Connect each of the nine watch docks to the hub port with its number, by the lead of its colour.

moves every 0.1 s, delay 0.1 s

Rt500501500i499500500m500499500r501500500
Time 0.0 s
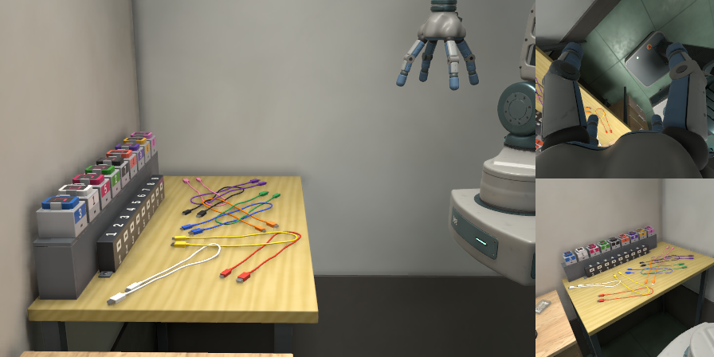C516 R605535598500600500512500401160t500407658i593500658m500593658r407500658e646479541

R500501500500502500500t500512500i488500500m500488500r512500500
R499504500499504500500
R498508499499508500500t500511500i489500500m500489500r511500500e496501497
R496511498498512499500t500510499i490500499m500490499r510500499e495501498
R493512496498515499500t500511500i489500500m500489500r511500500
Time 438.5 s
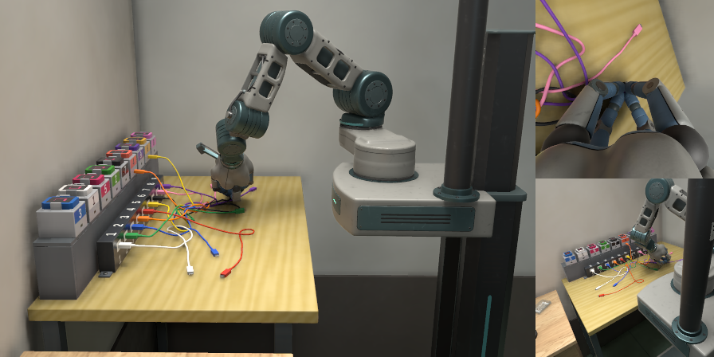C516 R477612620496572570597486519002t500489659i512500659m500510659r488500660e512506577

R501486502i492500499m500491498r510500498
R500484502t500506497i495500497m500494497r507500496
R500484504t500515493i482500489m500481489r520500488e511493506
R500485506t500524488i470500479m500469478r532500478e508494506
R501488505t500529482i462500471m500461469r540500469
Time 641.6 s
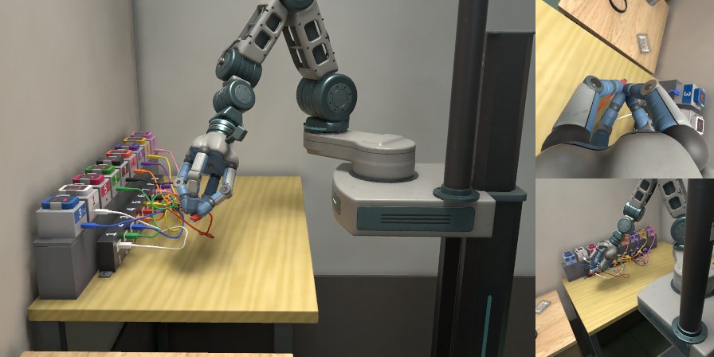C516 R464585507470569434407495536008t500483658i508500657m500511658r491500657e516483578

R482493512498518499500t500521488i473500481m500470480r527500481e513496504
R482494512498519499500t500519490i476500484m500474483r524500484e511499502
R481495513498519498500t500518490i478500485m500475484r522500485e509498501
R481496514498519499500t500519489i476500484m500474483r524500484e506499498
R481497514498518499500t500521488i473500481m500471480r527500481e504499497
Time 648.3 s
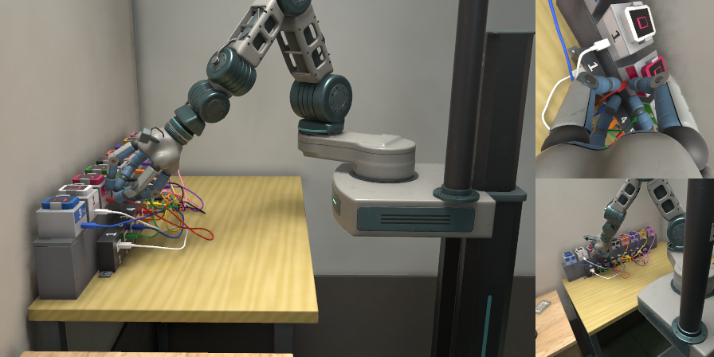C516 R425585529429570490466478591026t500477657i523500657m500522657r478500657e509486561

R501503495517494500500
R500503495517493500500i501500500
R500504497517493499500i499500499
R500504498516494499500i498500499
R500502499510497500500
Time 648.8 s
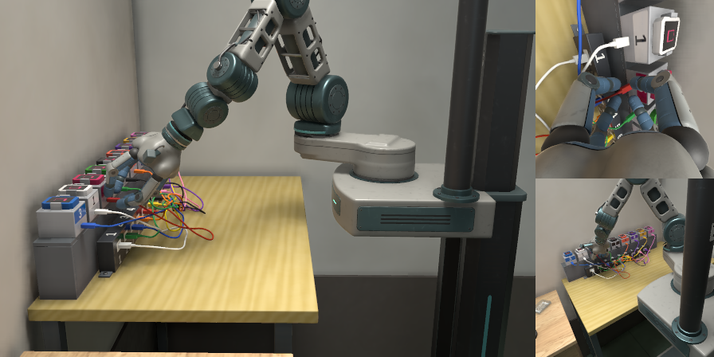C516 R425587527430571503455452576025t500478657i524500658m500522657r478500657e507488552

R500500499i498500500
hold
R500500500500500500500
R500500500500499500500t500505500i495500500m500496500r504500500
R500500501500497500500
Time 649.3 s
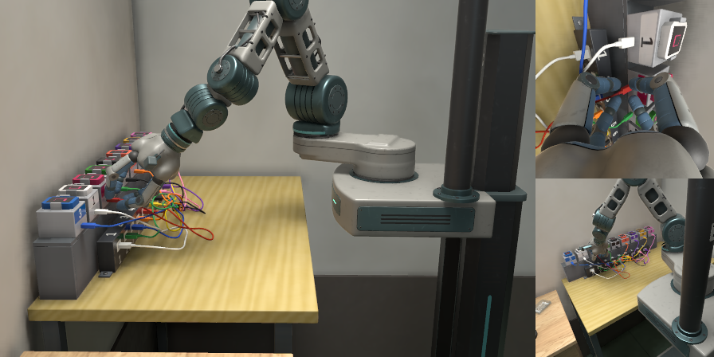C516 R425587527429571505455450574024t500478657i522500658m500522657r478500657e507488551

R501499503500495500500t500505500i495500500r504500500
R501499502500496500500t500505500i495500500m500496500r504500500
Ri495500500m500496500r504500500
Rt500500499m500496500r504500500
Rt500502499i498500499m500499499r502500499
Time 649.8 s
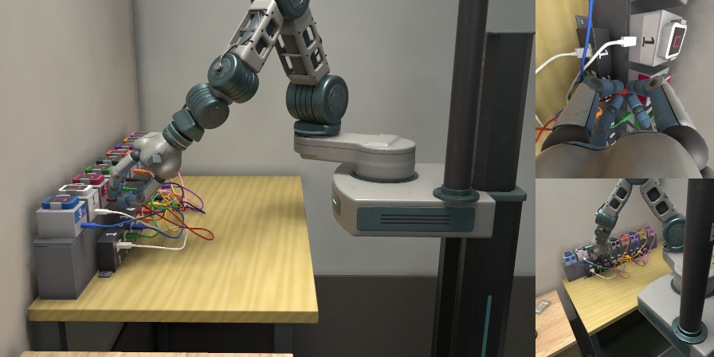C516 R425587527429571501451450571012t500484658i515500658m500516657r484500657e508487554

R498500501t500507497i491500496m500492496r509500496
R496499500t500509496i490500494m500491495r510500494
R495499500t500507497i492500496m500493497r509500496
R494500501t500507497i492500496m500494497r510500495
R493500501t500508497i491500495m500493497r511500495
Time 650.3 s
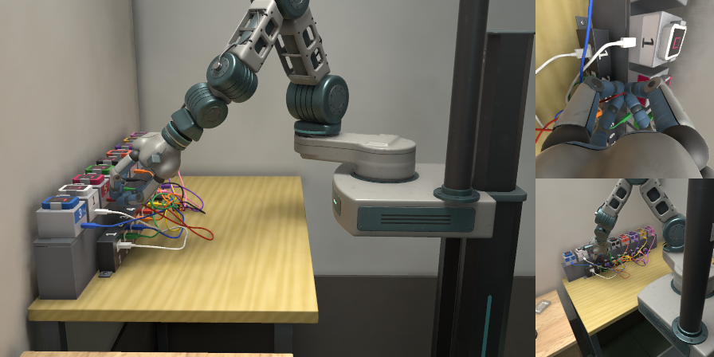C516 R425587527430571501451450571006t500486657i511500656m500511655r486500656e507488553

R492500501t500505498i496500498m500498499r506500497
R492500501500501501500
hold
hold
hold
R497500501
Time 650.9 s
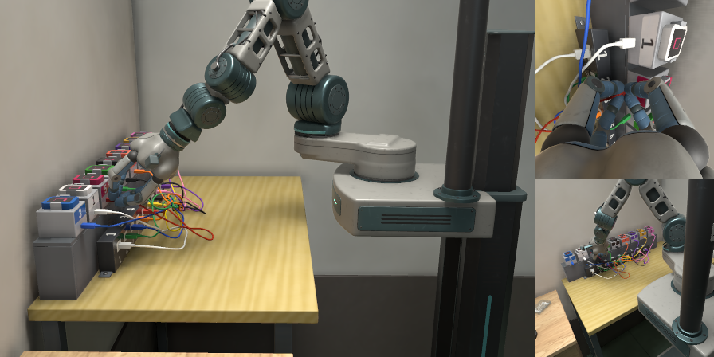C516 R424587527430571502451450571006t500486657i511500656m500511655r485500656e507488553

R500500500
R500500500t500501499i500500499m500501500r503500498
R500500500t500496500i506500501m500507502r497500500
Rt500492500i510500501m500511502r493500501
Rt500492500i510500501m500510502r492500501
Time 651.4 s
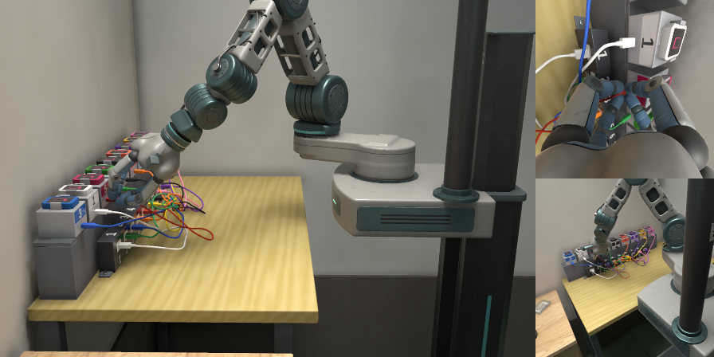C516 R424587527429570502452449571014t500483657i516500656m500516656r483500656e507488553

Rt500494501i507500501r494500501
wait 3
Rt500501500
hold
hold
R501499500
R504497500
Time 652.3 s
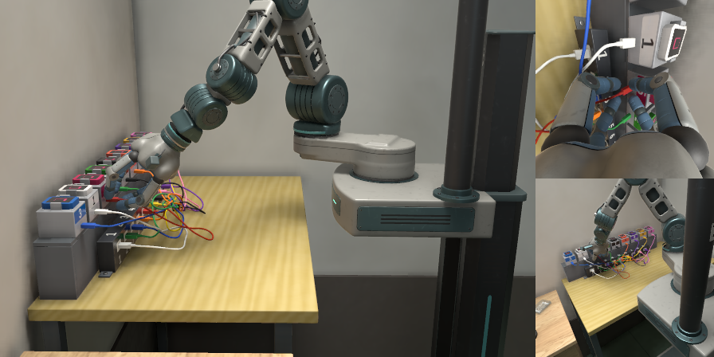C516 R424587527429570502452449571026t500478658i522500657m500523657r477500657e507488553

R507494500
R510491500
R513489500
R515488500
R516488499
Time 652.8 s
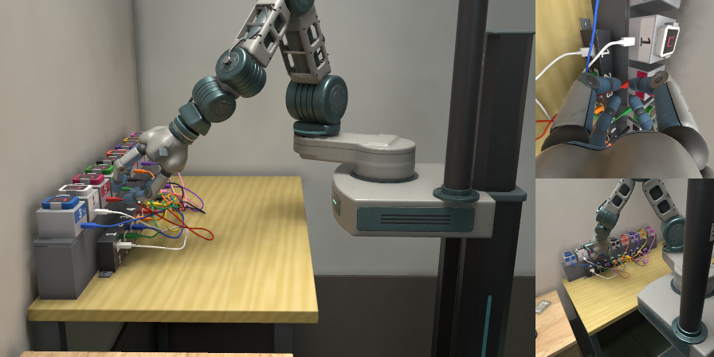C516 R430582527429570502452450571026t500478658i522500657m500523657r477500657e512485556

R513490499r501500500
R510492500
R505496500
hold
hold
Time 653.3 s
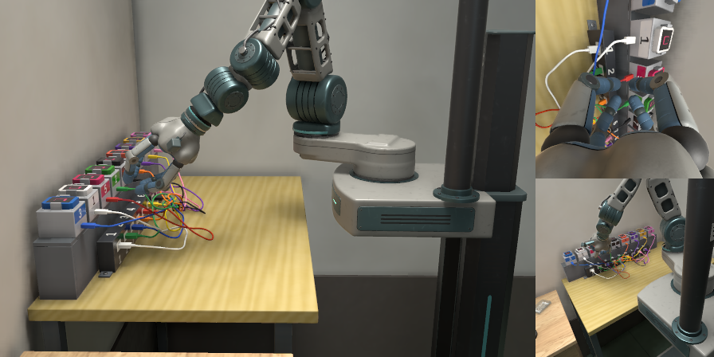C516 R435579527429570502452449571026t500478658i522500657m500523657r478500657e516483558

hold
R504499500501498499500t500494500i506500500m500506500r494500500
R508498499502495498500t500490500i510500500m500509500r490500500
R512497498503492497500i509500500
R515496498505489496500
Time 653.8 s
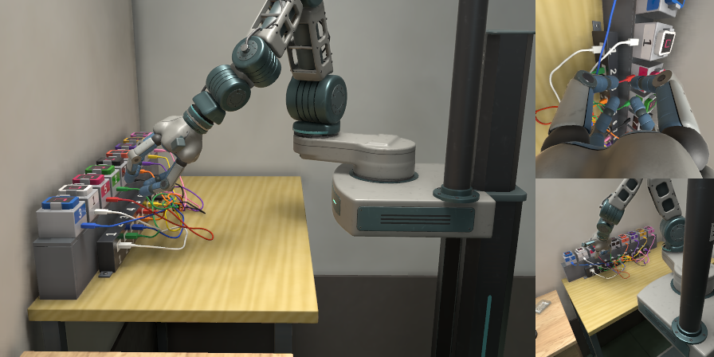C516 R438578526431572499446449567041t500469658i530500657m500530657r470500657e518482561

R517494498507487494500
R518493498507485494500m500501500
R518492497507484493500
R517492498507484493500
R516491498507485493500
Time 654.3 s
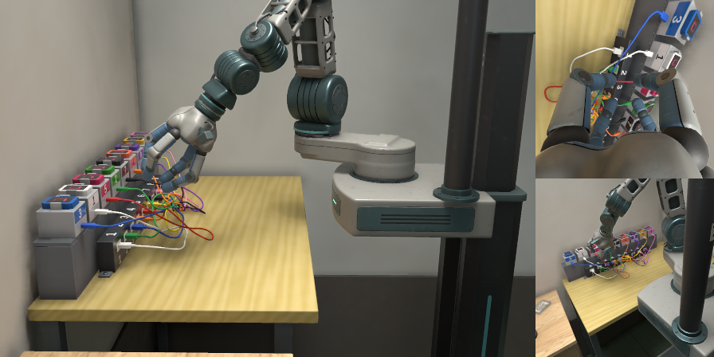C516 R447575525440580491425449542045t500468658i532500657m500532657r468500657e524479571

R516491498507485493500
R515491498507484493500
R515492499507484493500
R514492499507485492500
R514492499507485492500
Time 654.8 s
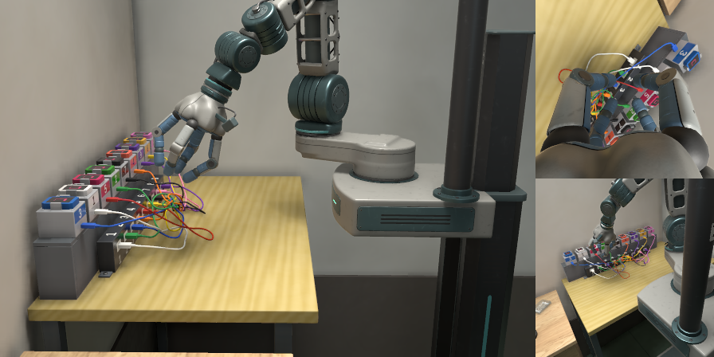C516 R456570524454588487411455512045t500468658i532500657m500532657r468500657e528478578

R513492499506485493500
R514493500506485493500
R514494500507484492500
R513495500507484492500
R512495500506485492500
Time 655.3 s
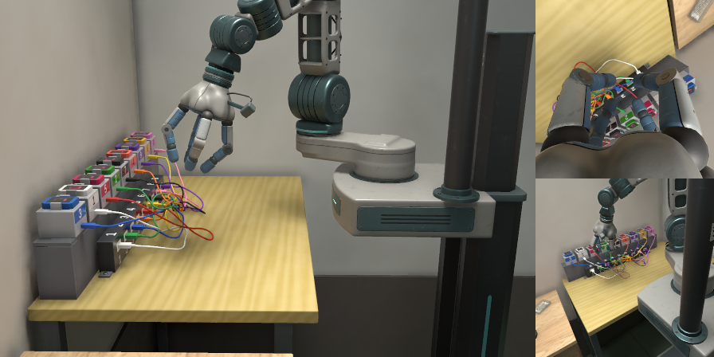C516 R464567524470594488407468481045t500468658i532500657m500532657r468500657e530478580

R512495500506485492500
R511497501506484492500
R511498501506484492500
R510500501506485492500
R509501501506485492500
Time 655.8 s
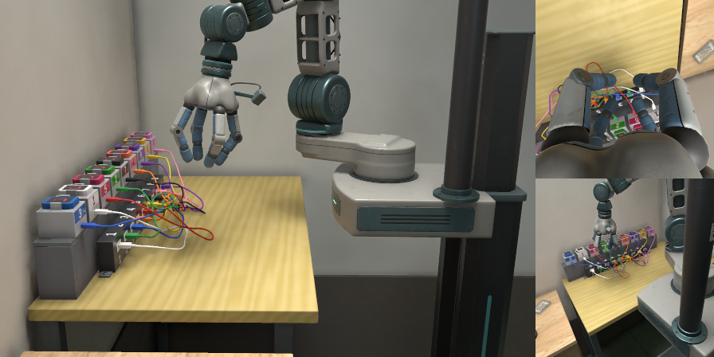C516 R470565525486599492414484452045t500468658i532500657m500532657r468500657e528478578

R508504501506485493500
R506506502505487493500
R504507502504489494500
R502508501503492496500
R501507501502495497500
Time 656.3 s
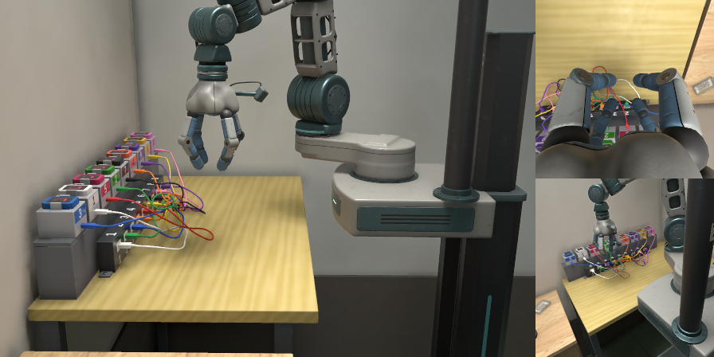C516 R473568526498600498425497434045t500468658i532500657m500532657r468500657e524479575

R501505501501497498500
hold
R500501500
hold
hold
R500499500499502501500t500507500i494500500m500494500r506500500
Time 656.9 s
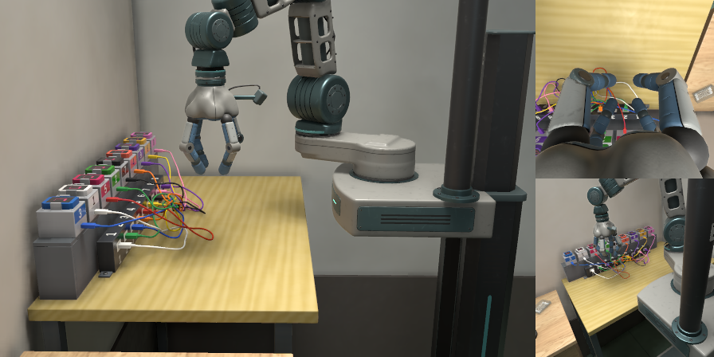C516 R473570526500600500428500431045t500468658i532500657m500532657r468500657e522479573

R500499500498505502500t500504499i497500499m500497499r503500499
R500499502497509503500t500510496i485500495m500486495r515500495
R498498504496512505500t500505500i495500500m500496500r505500500
R496498507495515506500t500503501i498500501
R494498509494516507500i500500503m500501503r500500503
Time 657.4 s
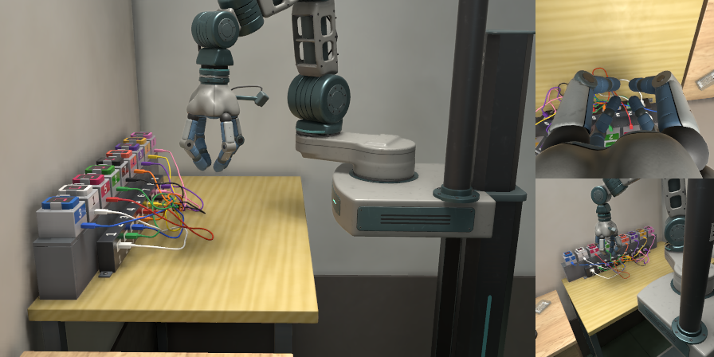C516 R472569527493600494417491445028t500477657i523500656m500523656r477500656e526478577

R492499511494517507500t500503500i498500501m500498501r502500501
R491499513494518507500t500502500i498500500m500498500r501500500
R490500514494518507500t500510496i487500494m500487494r514500494
R490500515494517507500t500501500i498500500m500498500r502500500
R489500516494517507500t500505498i492500497m500492497r509500497
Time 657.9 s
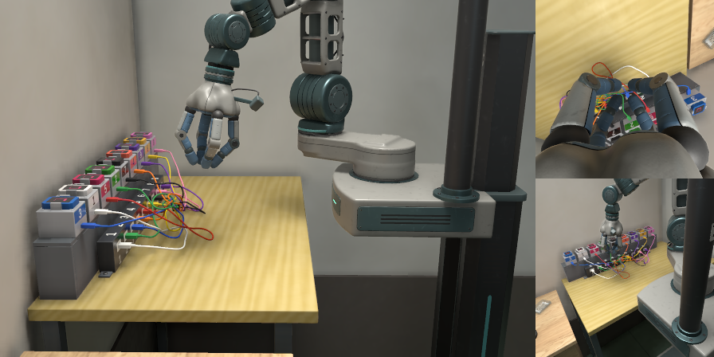C516 R467569534477597488406475476014t500483655i516500655m500517655r484500655e533478584

R488500517494517508500t500496502i505500502m500505502r495500502
R488501518494518508500i504500502m500503502r496500502
R488501518494517507500
R487501519494517507500t500499501
R487502520495517508500
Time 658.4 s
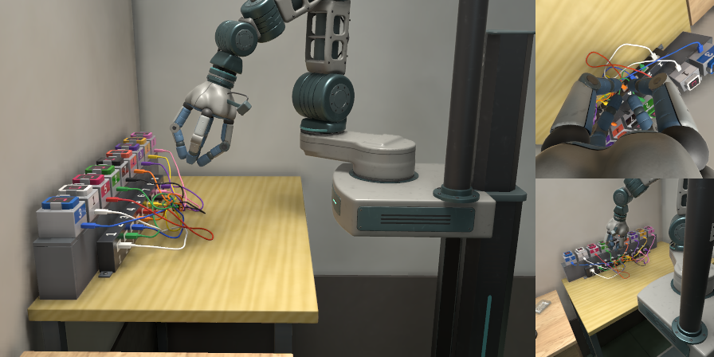C516 R460569543461591487408462510022t500479657i520500657m500520657r480500657e538478589

R487502521495518508500
R486503522495518507500
R485503523494518507500e498498504
R485504523494517508500e496499503
R486504524495517508500e496500500
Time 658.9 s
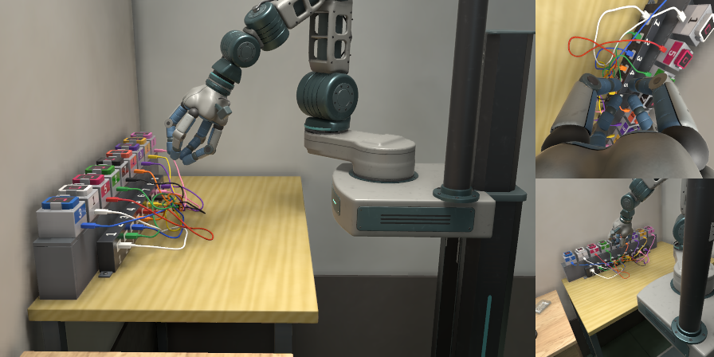C516 R451571555446584493422453542022t500480658i521500657m500520657r480500657e538478591

R484505523495517508500e495501498
R483506525495517508500
R483506527495517508500
R481508528495518508500
R480510528495517508500
